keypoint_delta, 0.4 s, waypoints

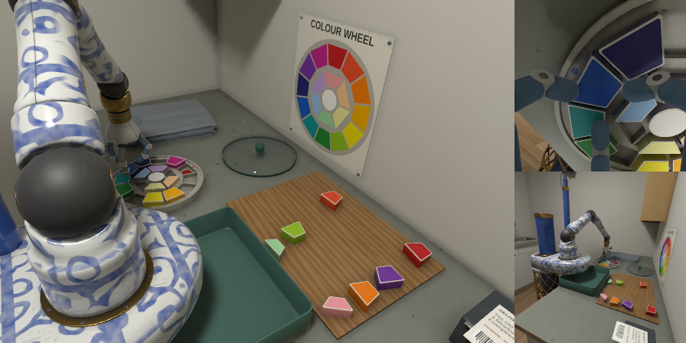R -359 567 852, -1 100 0, 93 1 -36, 43, tips 0 -29 133, 25 15 133, -26 15 133. Base. Camera 614, 2 56 83, 100 -3 0

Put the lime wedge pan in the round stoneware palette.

R627469435502500511500499487t500498500i501501500m498501500 B500500500
